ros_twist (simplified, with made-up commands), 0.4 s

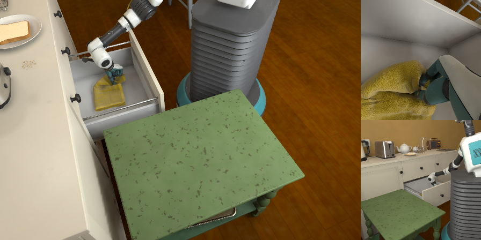R 373 -507 383, 18 8 -98, -94 -28 -20, 0, tips 9 34 125, 17 49 125, 6 45 63, -10 43 56, -22 42 51. Camera 1096 311 1383, -53 -29 -80, -48 88 0

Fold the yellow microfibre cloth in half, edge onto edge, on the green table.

twist: {linear: {x: 0.066, y: 0.028, z: 0.000}, angular: {x: -0.03, y: -0.11, z: 0.08}}
gripper: {position: 0.000}
thumb: {thumb_x: 0.000, thumb_y: 0.000, thumb_z: 0.000}
index: {index_x: 0.000, index_y: 0.000, index_z: 0.000}
middle: {middle_x: 0.000, middle_y: 0.000, middle_z: 0.000}
ring: {ring_x: 0.000, ring_y: 0.000, ring_z: 0.000}
little: {little_x: 0.000, little_y: 0.000, little_z: 0.000}
